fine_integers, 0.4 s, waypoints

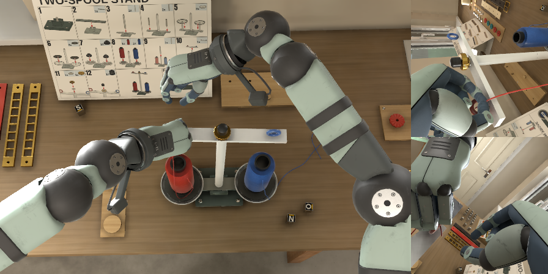R 536 87 1186, -19 31 -93, 0 95 31, 5, tips 13 26 104, 13 52 105, 5 37 63, -8 34 56. L 484 99 1153, 55 8 -83, -14 99 0, 0, tips 14 -35 91, 16 -42 92, 5 -37 59, -8 -34 52. Base. Camera 191 34 1935, 35 0 -94, -1 -100 -1
53627,8726,118611,467,-29179,-4677,549,1295,2623,10428,1315,5196,10496,542,3667,6269,-828,3382,5561,48366,9937,115265,-1799,25425,512,0,1421,-3451,9133,1622,-4180,9208,525,-3672,5867,-839,-3404,5241,0,0,0

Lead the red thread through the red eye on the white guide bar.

50095,9387,116298,938,-27222,-4285,552,1285,2631,10429,1309,5212,10496,540,3665,6276,-827,3382,5571,48382,9949,115255,-1801,25428,511,60,1537,-3868,8899,1693,-3789,8960,518,-3669,5853,-838,-3403,5250,9,0,0
